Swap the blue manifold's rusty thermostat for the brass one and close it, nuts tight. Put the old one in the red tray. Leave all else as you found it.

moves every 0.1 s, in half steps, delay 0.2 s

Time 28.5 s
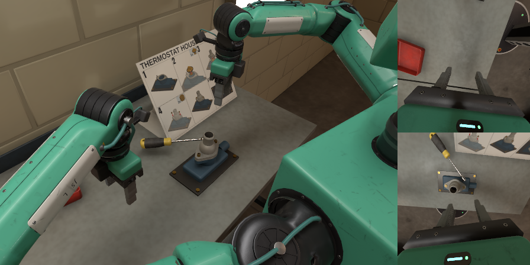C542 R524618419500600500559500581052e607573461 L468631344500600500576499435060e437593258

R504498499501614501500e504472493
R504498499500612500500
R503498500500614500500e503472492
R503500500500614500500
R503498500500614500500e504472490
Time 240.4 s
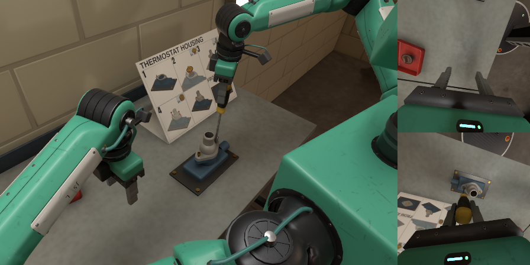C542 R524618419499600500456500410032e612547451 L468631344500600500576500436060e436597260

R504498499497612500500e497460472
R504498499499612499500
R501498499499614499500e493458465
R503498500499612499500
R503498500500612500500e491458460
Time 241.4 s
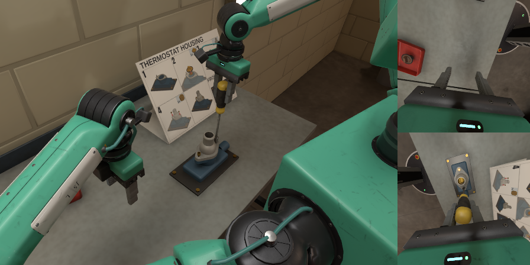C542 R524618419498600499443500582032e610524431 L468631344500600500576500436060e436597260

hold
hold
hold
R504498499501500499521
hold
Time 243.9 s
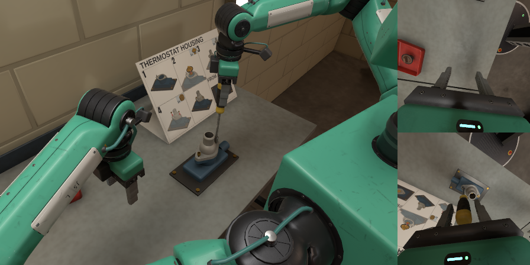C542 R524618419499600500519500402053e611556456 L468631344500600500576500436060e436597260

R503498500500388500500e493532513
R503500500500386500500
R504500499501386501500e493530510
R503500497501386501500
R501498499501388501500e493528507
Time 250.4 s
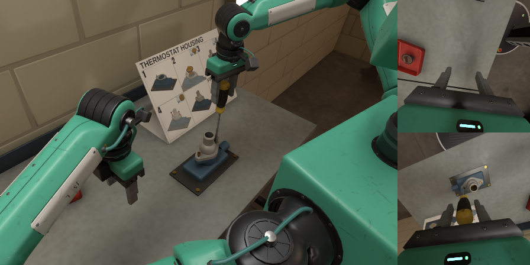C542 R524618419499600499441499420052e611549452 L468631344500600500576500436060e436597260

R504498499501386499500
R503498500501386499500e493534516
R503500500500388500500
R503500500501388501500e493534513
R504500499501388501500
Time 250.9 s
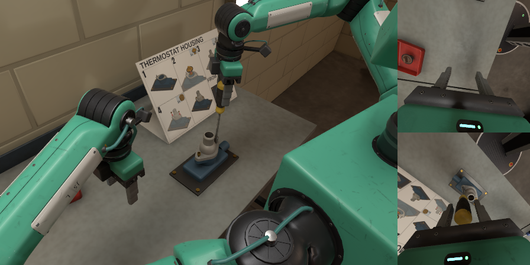C542 R524618419500600500540500408052e610558457 L468631344500600500576500436060e436597260

R503498497501386501500e493530510
R503498497500388500500
R501498499500388500500e492528509
R503500500501386499500
R503498500501386501500e493528507
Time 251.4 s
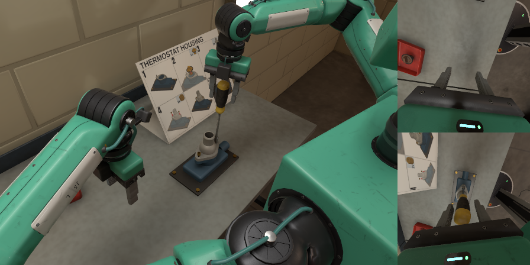C542 R525618419499600499599501487052e609566460 L468631344500600500576500436060e436597260

R503500500501386501500
R504498499501388501500e496526507
R504500499500410500500
R503498500500456500500
hold
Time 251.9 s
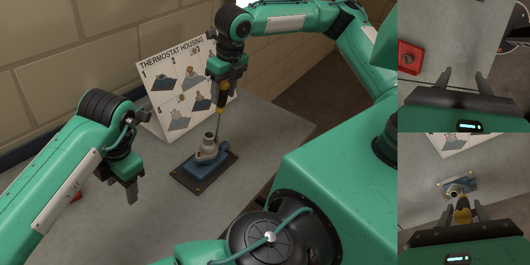C542 R525618419499600500563501578052e608573462 L468631344500600500576500436060e436597260

hold
R504498499500500500460
R504500499500500500460
R503500500500500500460
R503500500500500500490
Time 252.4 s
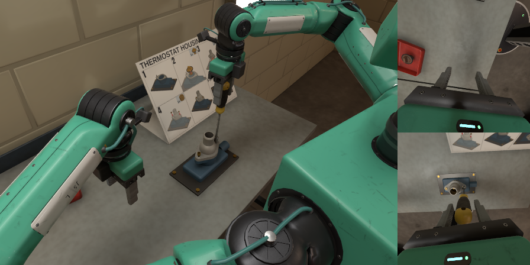C542 R525618419500600500553501585033e608573462 L468631344500600500576500436060e436597260

R503500500500524500490
R503500500500564500490e501484496
R503500500500594500500
R503500500500606500500
R504500499500606500500e504474493
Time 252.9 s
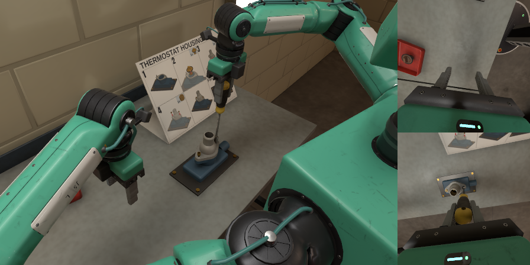C542 R524618419500600499576501565033e608571461 L468631344500600500576500436060e436597260

R503500500500606500500
R503500500500604500500
R503500500499604499500e501472490
R503500500499606499500
R504500499500606497500
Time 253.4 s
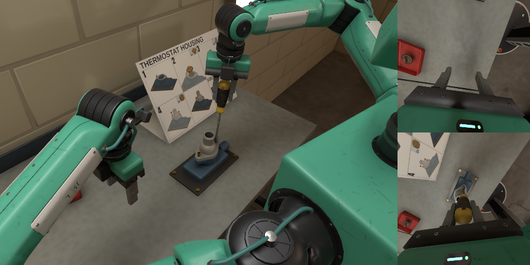C542 R524618419499600499597501474033e610564459 L468631344500600500576500436060e436597260

R504500499500604497500e501470487
R506500500499604499500
R506500500499606499500
R506498500499604499500e499468484
R504498499497606497500
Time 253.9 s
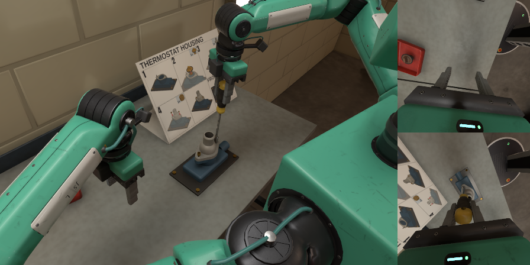C542 R524618419498600500534501406033e611556456 L468631344500600500576500436060e436597260

R504498499497606497500e497466480
R504498499499604499500
R504498499499604499500e497468480
R504498499499606499500
R504498499497606500500e496464476
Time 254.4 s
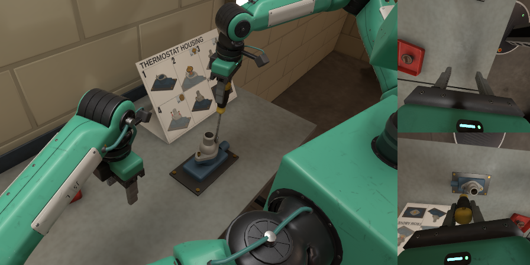C542 R524618419499600500441500419033e612547451 L468631344500600500576500436060e436597260

R504498499497606500500
R504498499499606499500e496462470
R503498497499606499500
R503498500499606499500e494462466
R504498501500606500500
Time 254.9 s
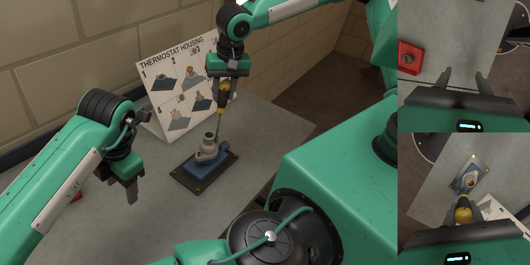C542 R524618419499600500400499502033e611537444 L468631344500600500576500436060e436597260

R506498500500606500500e491458460
R506498500500584500490
R504498499500546500490
R506498500501516499490
hold
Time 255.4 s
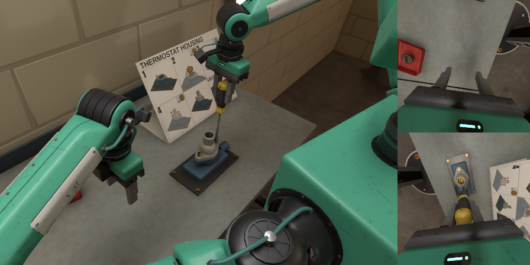C542 R524618419499600500434500575032e611528436 L468631344500600500576500436060e436597260

hold
R504498499
hold
hold
R504496499500494500500
R504492499500486500500
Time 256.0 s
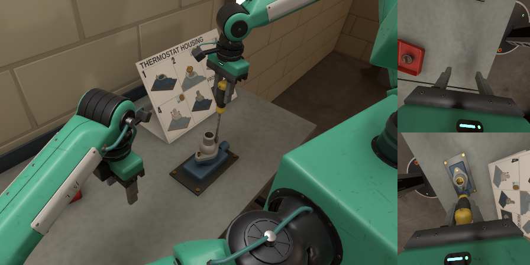C542 R524618419499600500436500577032e610528436 L468631344500600500576500436060e436597260

R504478499500486500500
R503464500500488500500
R504454499500470500500e510500501
R503448497501446499500e509506508
R501456499500426500500e506520520
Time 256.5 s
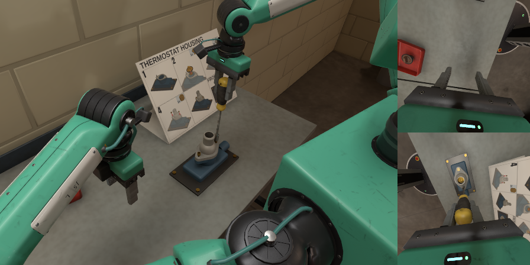C542 R525613419499600500428500569032e613528437 L468631344500600500576500436060e436597260

R501470499500412500500e503528528
R501478499501406501500e499532530
R499476496501404501500e496532527
R499476493500404500500e492532525
R499476493501406499500e489530523
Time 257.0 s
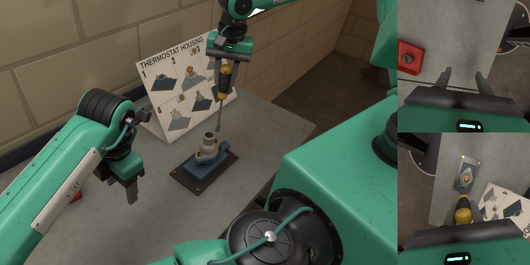C542 R524604419499600500400499502032e614535443 L468631345500600500576500436060e436597260

R497476492500406500500e487528518
R496478493500404500500e486530517
R496484490500406500500e483530517
R493488487501404501500e477530517
R490494484501404501500e473530513
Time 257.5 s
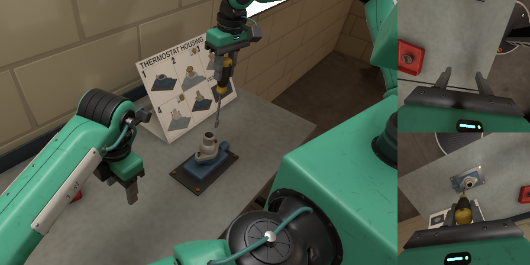C542 R523598417500600499434499424032e611542448 L468631344500600500576500436060e436597260

R489498483501404501500e469530511
R487498482501406499500e468532510
R487496482500406500500e469530509
R489500480500404500500e470530507
R490498482501404501500e469530506
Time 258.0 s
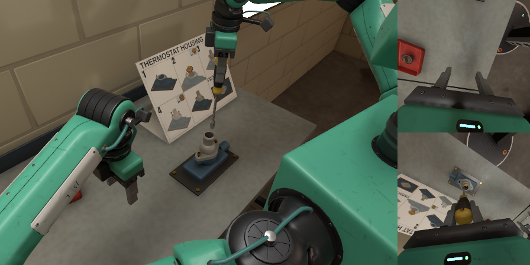C542 R519598413500600500516500401032e604550451 L468631344500600500576500436060e436597260

R490498482501406501500e467530504
R487498482501406501500e467530504
R487498482500406500500e467528502
R487498482500406500500e467526499
R487500482501404501500e467528499
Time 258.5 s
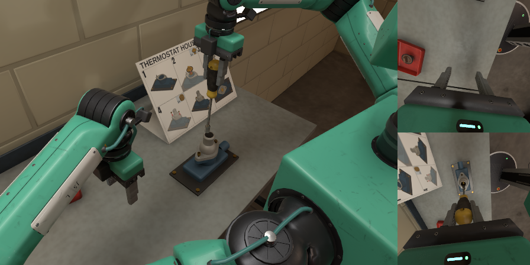C542 R515597408499600500586501449032e596557452 L468631344500600500576500436060e436597260

R489500483501406501500e470528499
R493504487500406500500e473532502
R496508490500404500500e477532503
R499514493501406501500e492510500
R501520496501406501500e497504500
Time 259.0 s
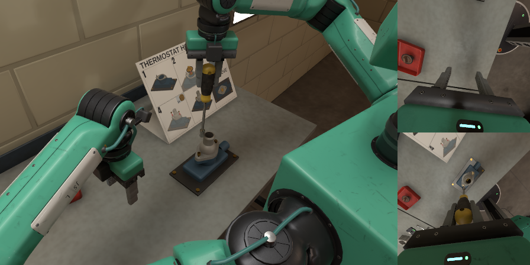C542 R511598404500600499594501533032e589564452 L468631344500600500576500436060e436597260

R503522497501406501500e494522506
R503530497500410500500e489538509
R501544499500436500500
R503552500500468500500
R504534499
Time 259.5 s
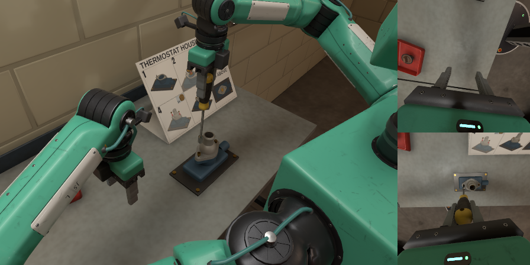C542 R511605403499600500539501592032e588570453 L468631344500600500576500436060e436597260

R504510499500498500500
hold
hold
R503498500
hold
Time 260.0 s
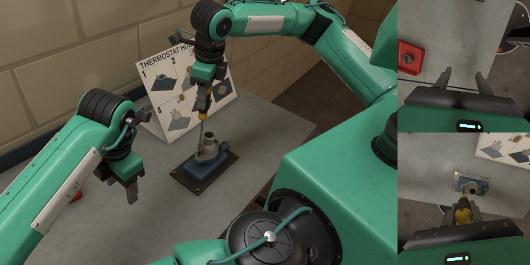C542 R511612403500600500531500595032e588573454 L468631344500600500576500436060e436597260

R503500500
R501506499
R503510497
R504512499
R503512500
R503512500
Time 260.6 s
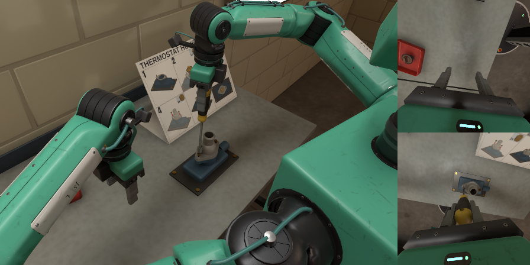C542 R511614403500600500531501595032e588575454 L468631344500600500576500436060e436597260

R503510500
R503514500
R503516500
hold
hold
